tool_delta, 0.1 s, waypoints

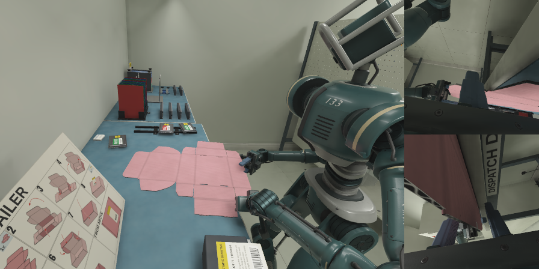R 231 528 824, -69 -1 -73, 0 100 -1, 44. L 211 538 593, 0 71 70, -100 1 0, 0. Base. Camera 532, 4 41 91, 100 -9 0

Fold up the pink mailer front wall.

R500500500500500500460 L500500500500500500500 B500500500
